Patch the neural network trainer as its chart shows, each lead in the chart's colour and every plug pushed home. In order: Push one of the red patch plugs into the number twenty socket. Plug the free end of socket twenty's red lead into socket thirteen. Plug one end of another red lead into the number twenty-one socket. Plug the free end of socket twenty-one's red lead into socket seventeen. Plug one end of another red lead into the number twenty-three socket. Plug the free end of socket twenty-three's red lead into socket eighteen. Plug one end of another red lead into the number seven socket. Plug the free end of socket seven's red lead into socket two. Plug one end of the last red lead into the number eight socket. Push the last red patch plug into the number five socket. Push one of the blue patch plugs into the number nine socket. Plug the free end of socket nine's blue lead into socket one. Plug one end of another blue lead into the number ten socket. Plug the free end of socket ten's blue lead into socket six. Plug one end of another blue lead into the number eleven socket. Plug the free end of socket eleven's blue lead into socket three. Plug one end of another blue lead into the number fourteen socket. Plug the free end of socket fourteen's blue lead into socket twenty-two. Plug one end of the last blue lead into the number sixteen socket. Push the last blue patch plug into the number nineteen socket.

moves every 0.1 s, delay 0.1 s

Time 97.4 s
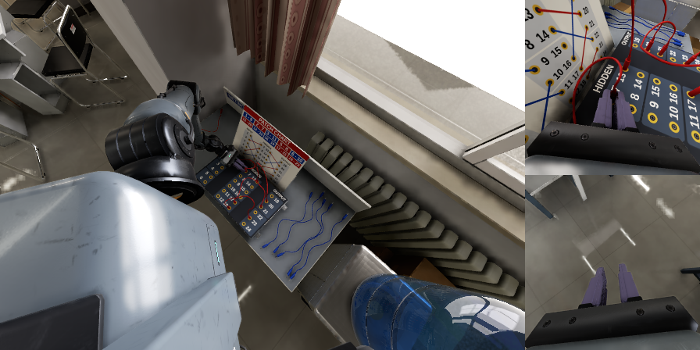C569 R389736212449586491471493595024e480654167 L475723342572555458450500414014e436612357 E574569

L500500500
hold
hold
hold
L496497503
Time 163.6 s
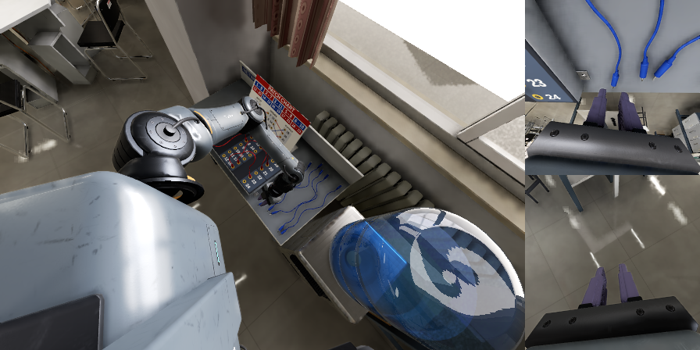C569 R392730212449586491472493596024e482648166 L500722297455587482536500407023e489614344 E574569

L503515500498498505500
L502511500
L501508500499500501500
L499506501
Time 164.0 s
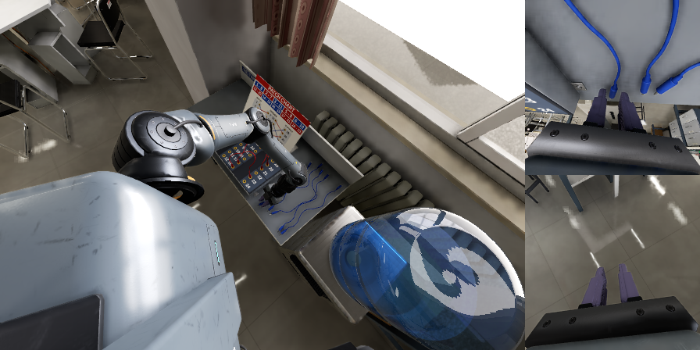C569 R392730212449586491472493596024e482648166 L501729297449583479538500408023e494618338 E574569

L500505501
hold
hold
L500500500501500500476
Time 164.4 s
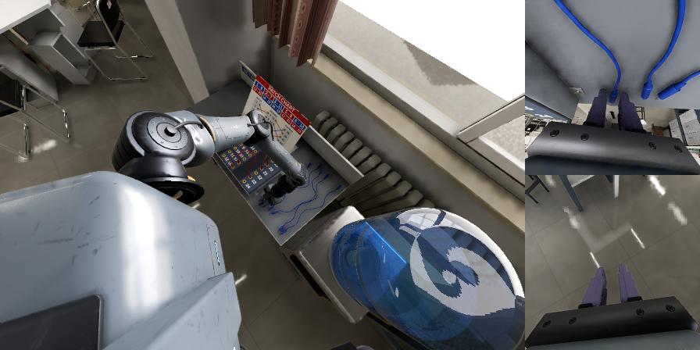C569 R392730212449586491472493596024e482648166 L501731297449583478538500408023e494619336 E574569

hold
L500500500500500500500
hold
hold
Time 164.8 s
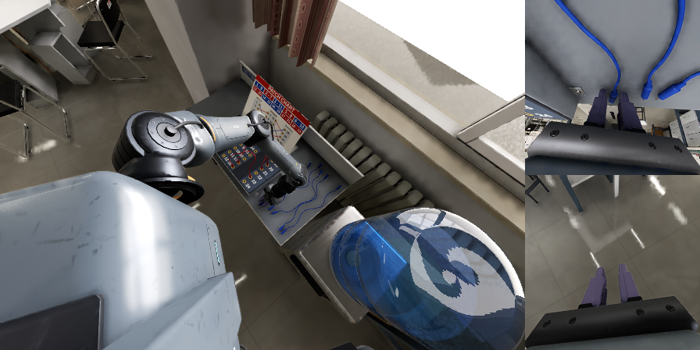C569 R392730212449586492472493596024e482648166 L501731297449583479538500408015e494619336 E574569

hold
hold
hold
L499495500
L498487499499500500500
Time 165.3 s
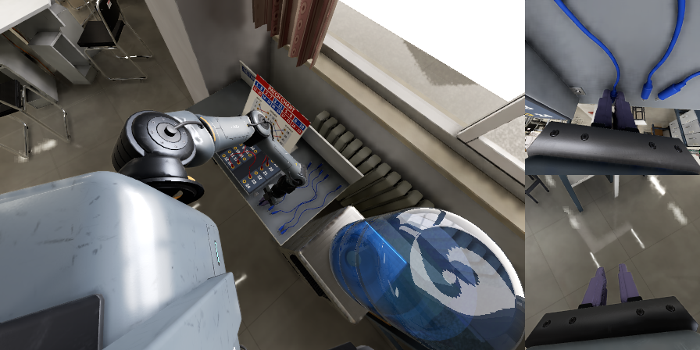C569 R392730212449586491472493596024e482648166 L501731297449583479538500408010e494619336 E574569

L495477496495501499500
L490468492490502498500
L484460487482503497500
L479455482474504496500
